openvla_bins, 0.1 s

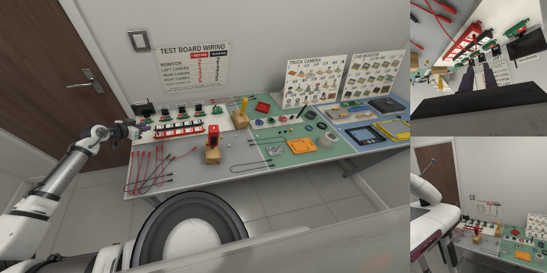R -286 -46 677, 37 -19 91, -88 -38 28, 22. Base. Head -11 52. Camera 654, 0 -61 -79

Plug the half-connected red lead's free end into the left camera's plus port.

134 129 126 118 116 118 52 128 128 128 128 128
